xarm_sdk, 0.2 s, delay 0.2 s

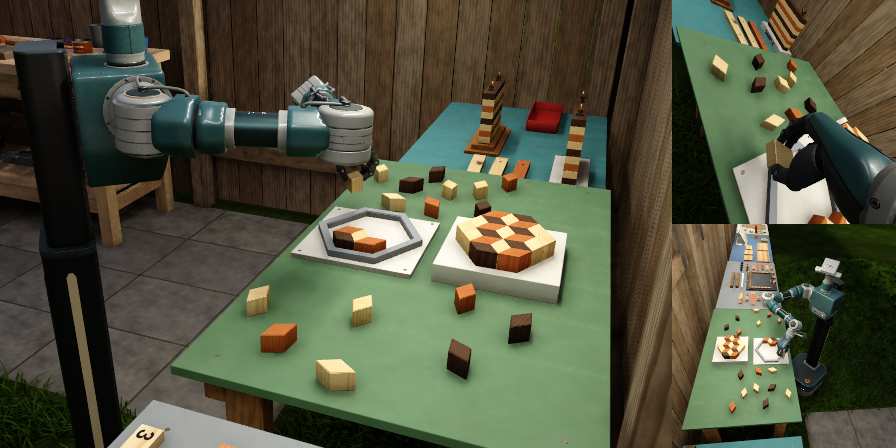R 539 53 107, 1 1 -100, 100 -4 1, 30, tips 15 25 124, 24 70 125, 6 70 125, -10 40 58, -21 40 53. Base. Camera -19 -1319 650, 32 85 -41, 94 -35 1
arm.set_servo_cartesian([539.3, 52.7, 106.5, 179.5, -0.4, 87.6])
arm.set_gripper_position(266)
arm.move_thumb(15.2, 25.2, 123.9)
arm.move_index(24.1, 70.3, 125.3)
arm.move_middle(6.5, 70.2, 124.9)
arm.move_ring(-9.6, 40.1, 58.5)
arm.move_little(-21.2, 39.7, 53.1)
base.move(0.0, 0.0, 0.0)

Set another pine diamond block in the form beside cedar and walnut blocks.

arm.set_servo_cartesian([476.6, -42.0, 100.4, 179.9, -0.2, 80.9])
arm.set_gripper_position(138)
arm.move_thumb(16.2, 35.3, 121.6)
arm.move_index(23.5, 64.7, 124.2)
arm.move_middle(6.2, 64.5, 123.1)
arm.move_ring(-10.6, 41.6, 56.5)
arm.move_little(-21.0, 40.4, 52.2)
